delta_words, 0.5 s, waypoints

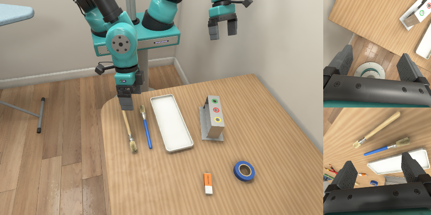R -78 482 421, 10 95 -30, 15 28 95, 94. L 269 402 707, 23 84 -49, -83 -9 -55, 94. Camera 1390, 4 78 62, 100 -5 0

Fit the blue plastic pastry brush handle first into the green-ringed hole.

R right 20 down 21 away 1 tipaway 2 cw 21 tipright 7 close 24 L right 0
